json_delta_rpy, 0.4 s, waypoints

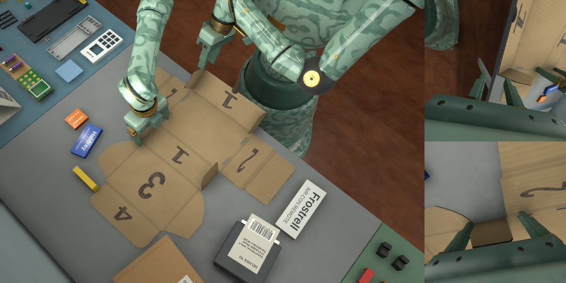R 550 -104 15, 0 0 -100, -100 -2 0, 99. L 301 -113 63, 37 -6 -93, 93 0 37, 39. Base. Camera 791 317 935, -32 -26 -91, -65 76 1

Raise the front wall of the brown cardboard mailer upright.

{"right": {"position": {"x": -0.9, "y": -0.1, "z": -8.0}, "rotation": {"roll": 0.1, "pitch": -0.5, "yaw": -0.2}, "grip": 0.91}, "left": {"position": {"x": 55.9, "y": 1.4, "z": 10.3}, "rotation": {"roll": -0.1, "pitch": -8.9, "yaw": 0.1}, "grip": 0.26}, "base": {"forward": 0.1, "left": 0.0, "turn_left": 0.0}}
